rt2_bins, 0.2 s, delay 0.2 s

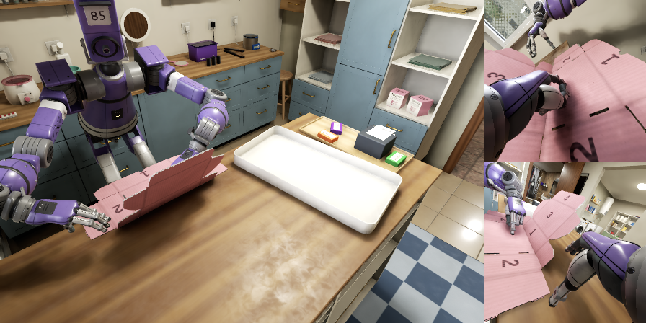R 674 -294 73, 6 41 -91, 60 71 36, 96, tips 15 -12 123, 21 104 125, 4 106 126, -13 106 122. L 594 22 0, 4 -17 -99, -22 96 -17, 0, tips 33 -78 94, 29 -110 121, 6 -40 64, -10 -38 59. Base. Camera 1333 -301 685, -62 51 -60, 62 78 3

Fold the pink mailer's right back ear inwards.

0 130 133 117 111 125 133 0 128 128 128 128 128 128 128 128 128 128 128 128 131 128 126 128 129 128 255 128 128 128 128 127 127 128 128 128 128 128 128 128 128 128
